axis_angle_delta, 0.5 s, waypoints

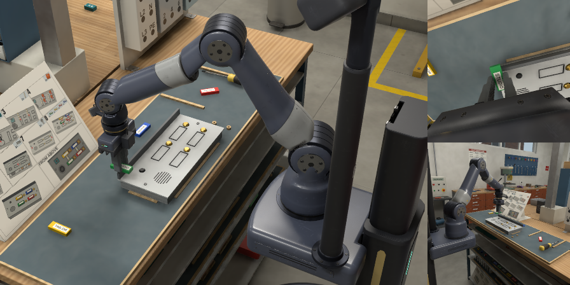R 538 158 98, 0 0 -100, 4 -100 0, 21. Base. Camera -330 1218 1293, 37 -67 -64, -88 -47 -2

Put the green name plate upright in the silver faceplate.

position: -4.6 -6.4 -0.1; rotation: 0.01 0.00 1.00 46.6; gripper: 0.0
